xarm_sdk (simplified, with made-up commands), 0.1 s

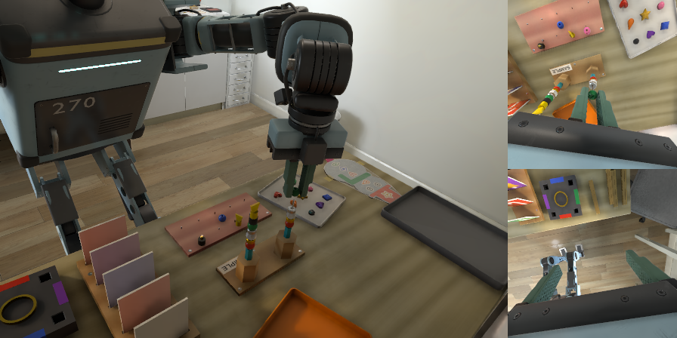R 341 -363 273, 0 0 -100, 0 -100 0, 110. L 636 124 161, -1 0 -100, 52 86 0, 15. Base. Camera 921 -275 507, -58 60 -55, 67 74 9
right.set_servo_cartesian([341.4, -363.2, 273.3, 180.0, -0.1, 0.0])
right.set_gripper_position(850)
left.set_servo_cartesian([635.9, 124.3, 161.4, -179.8, -0.3, 149.0])
left.set_gripper_position(119)
base.move(0.0, 0.0, 0.0)

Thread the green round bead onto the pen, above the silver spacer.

right.set_servo_cartesian([341.4, -363.2, 273.3, 180.0, 0.0, 0.0])
left.set_servo_cartesian([635.9, 124.3, 150.4, -179.8, -0.3, 149.0])
left.set_gripper_position(95)
